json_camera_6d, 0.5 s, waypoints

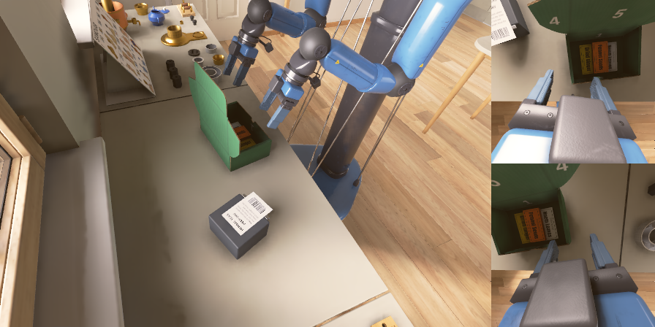R -46 -304 959, -40 73 55, -51 -68 53, 63. L 68 -142 799, -45 66 61, -24 -74 63, 73. Base. Camera 710, 5 -64 -76
{"right": {"position": [-0.046, -0.304, 0.959], "rotation": [-0.759, 0.073, -0.647, -0.514, -0.676, 0.527], "gripper": 0.063}, "left": {"position": [0.068, -0.142, 0.799], "rotation": [-0.862, -0.136, -0.488, -0.237, -0.743, 0.626], "gripper": 0.073}, "base": [0.000, 0.000, 0.000]}

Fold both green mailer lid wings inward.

{"right": {"position": [-0.111, -0.310, 0.923], "rotation": [-0.225, 0.323, -0.919, -0.938, -0.327, 0.115], "gripper": 0.040}, "left": {"position": [0.026, -0.109, 0.740], "rotation": [-0.741, -0.658, -0.134, 0.419, -0.610, 0.673], "gripper": 0.040}, "base": [0.000, 0.001, 0.000]}
